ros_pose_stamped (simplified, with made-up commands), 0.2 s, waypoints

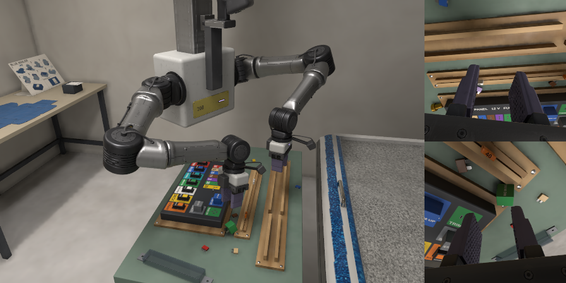R 432 -261 92, 7 -16 -99, 98 -19 10, 39. L 451 -27 129, 0 0 -100, 27 -96 0, 39. Base. Camera 980 -877 705, -64 63 -44, 71 71 -2
right_pose: {position: {x: 0.4320, y: -0.2606, z: 0.0924}, orientation: {x: 0.772, y: 0.630, z: -0.023, w: 0.083}}
right_gripper: {position: 0.0386}
left_pose: {position: {x: 0.4508, y: -0.0268, z: 0.1291}, orientation: {x: 0.991, y: 0.134, z: 0.000, w: 0.001}}
left_gripper: {position: 0.0387}
base: {forward: 0.0000, left: 0.0000, turn_left: 0.000}

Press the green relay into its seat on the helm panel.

right_pose: {position: {x: 0.4471, y: -0.2571, z: 0.0741}, orientation: {x: 0.808, y: 0.573, z: -0.026, w: 0.137}}
left_pose: {position: {x: 0.4506, y: -0.0267, z: 0.1292}, orientation: {x: 0.991, y: 0.134, z: 0.000, w: 0.001}}
